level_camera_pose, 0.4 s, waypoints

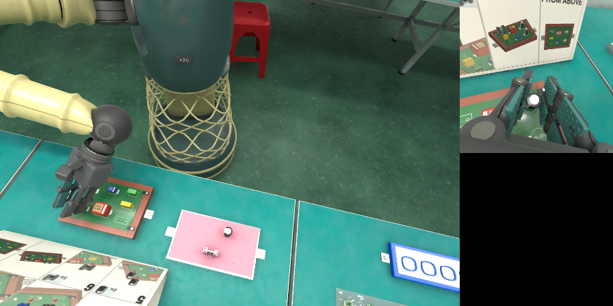R -335 581 171, -50 66 -55, -74 0 67, 20. Camera 1429, 7 87 49, 100 -8 0
R416645293450566445426500567020

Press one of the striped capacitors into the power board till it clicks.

R417646293450566444425499566000
